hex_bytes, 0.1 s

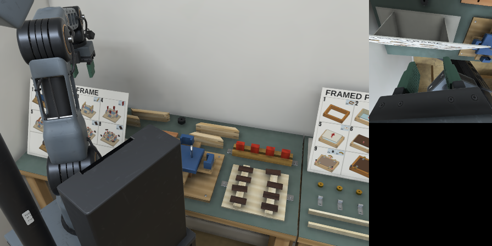R -372 541 1001, 0 100 0, 100 0 -3, 48. Base. Camera 882, -3 61 79, 100 4 0

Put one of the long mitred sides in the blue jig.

8FD8848BE7FC8089F4864800800800
